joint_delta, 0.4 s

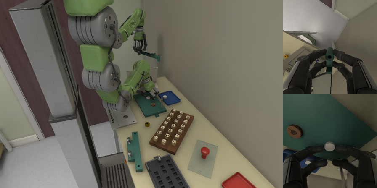R joints -56 -3 16 84 145 97 79, 354 160 823, 25 19 -95, -61 79 0, 27, tips 18 -22 130, 18 21 130, -18 13 127, -18 -14 127. L joints 44 -18 84 45 122 145 -68, 377 490 1008, 0 0 -100, 83 56 0, 11, tips 19 13 145, 18 -14 145, -18 -14 145, -18 13 146. Torso joints 792. Base. Camera 87 -784 1514, 18 81 -57, 97 -24 -4

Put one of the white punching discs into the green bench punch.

R500487536531468572463508t500496500i500504500m500511504r500489504 L502501502497502504496489t499472485i501542472m501546461r501454463 B500500500
